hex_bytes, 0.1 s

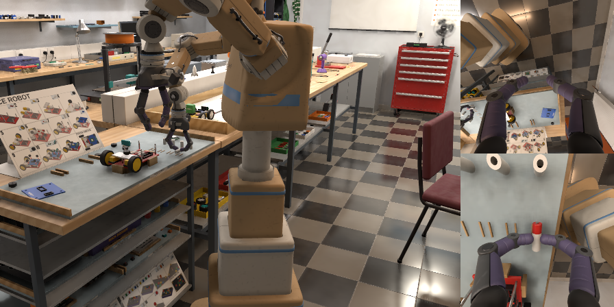R -200 563 1698, 0 100 0, 89 0 -45, 9, tips 0 -14 129, 0 12 130. L -190 287 1095, 0 100 1, -58 0 -81, 31, tips 0 24 146, 0 -23 147. Base. Camera 588, 0 32 95, 100 -2 0

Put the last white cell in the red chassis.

7E87FA72980E805787FFF800800800800800800800800800800800800C13800800800800800800800800800
